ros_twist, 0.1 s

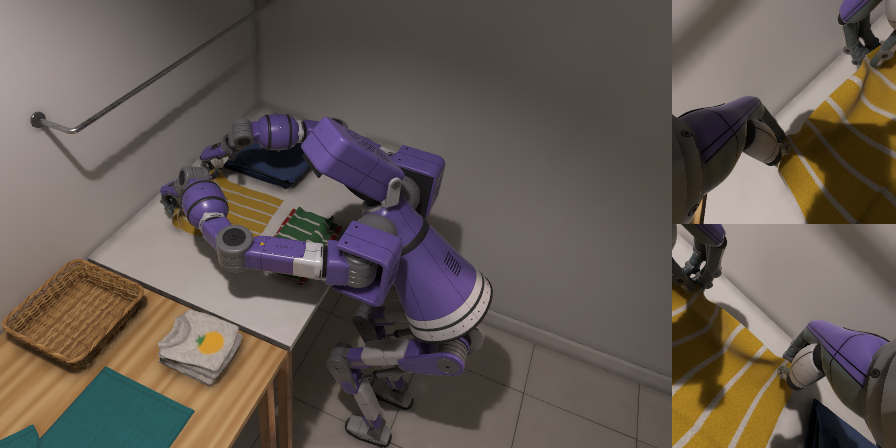R 742 -90 871, 6 -1 -100, 98 21 5, 0, tips 15 47 120, 18 61 125, 4 57 124, -13 54 122. L 740 101 872, 6 1 -100, -98 21 -6, 0, tips 16 -47 120, 16 -60 125, 4 -57 125, -13 -53 122. Base. Camera -191 1063 2032, 27 -67 -69, -90 -42 5

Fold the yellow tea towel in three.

right_twist: {linear: {x: -0.037, y: -0.004, z: 0.061}, angular: {x: 0.00, y: -0.13, z: 0.00}}
right_gripper: {position: 0.000}
right_thumb: {thumb_x: 0.000, thumb_y: 0.000, thumb_z: 0.000}
right_index: {index_x: 0.000, index_y: 0.000, index_z: 0.000}
right_middle: {middle_x: 0.000, middle_y: 0.000, middle_z: 0.000}
right_ring: {ring_x: 0.000, ring_y: 0.000, ring_z: 0.000}
left_twist: {linear: {x: -0.038, y: -0.003, z: 0.051}, angular: {x: 0.03, y: -0.13, z: 0.01}}
left_gripper: {position: 0.000}
left_thumb: {thumb_x: 0.000, thumb_y: 0.000, thumb_z: 0.000}
left_index: {index_x: 0.000, index_y: 0.000, index_z: 0.000}
left_middle: {middle_x: 0.000, middle_y: 0.000, middle_z: 0.000}
left_ring: {ring_x: 0.000, ring_y: 0.000, ring_z: 0.000}
cmd_vel: {linear: {x: 0.000, y: 0.000}, angular: {z: 0.00}}
